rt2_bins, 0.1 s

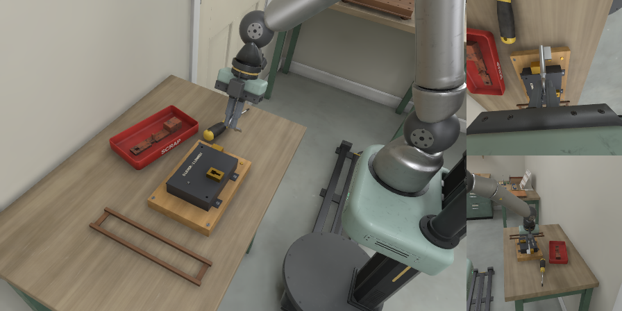R 483 171 143, 0 33 -94, -100 1 0, 6. Camera 268 756 665, 22 -66 -72, -90 -43 12

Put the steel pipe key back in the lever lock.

0 126 139 133 144 129 128 255
